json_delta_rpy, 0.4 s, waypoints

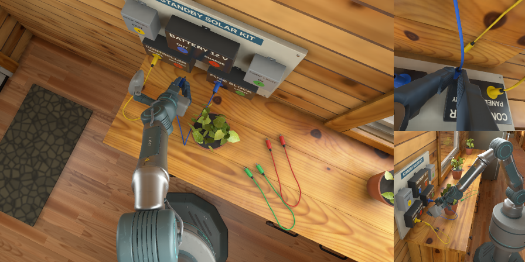R 357 564 103, 51 49 -70, -60 79 12, 11. Base. Camera 254 255 1154, 7 13 -99, 87 -49 0

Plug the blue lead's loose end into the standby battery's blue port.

{"arm": {"position": {"x": -25.8, "y": -14.8, "z": 165.2}, "rotation": {"roll": -5.5, "pitch": 2.0, "yaw": 3.0}, "grip": 0.01}}
